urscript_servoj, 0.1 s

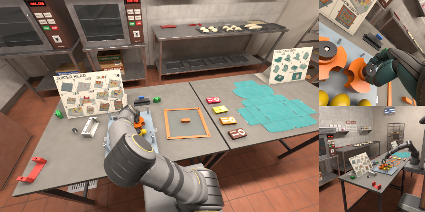R joints -78 44 -56 106 14 23 45, 500 192 92, 0 0 -100, 95 -32 0, 22, tips 7 24 103, 20 57 105, 4 59 105. Torso joints 590. Base. Head -12 47. Camera 17 144 712, 67 -14 -73, -20 -98 0
servoj([-1.3564, 0.7636, -0.9855, 1.8545, 0.2389, 0.4065, 0.7789])
rq_move(186)
set_thumb([0.007, 0.024, 0.103])
set_index([0.020, 0.057, 0.105])
set_middle([0.004, 0.059, 0.105])
set_torso([0.590])
set_base([0.000, 0.000, 0.0000])
set_head([-0.2016, 0.8194])

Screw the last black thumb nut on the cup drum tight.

servoj([-1.3639, 0.7751, -0.9980, 1.8490, 0.2420, 0.4184, 0.7943])
rq_move(232)
set_thumb([0.023, 0.053, 0.090])
set_index([0.017, 0.041, 0.099])
set_middle([0.004, 0.049, 0.101])
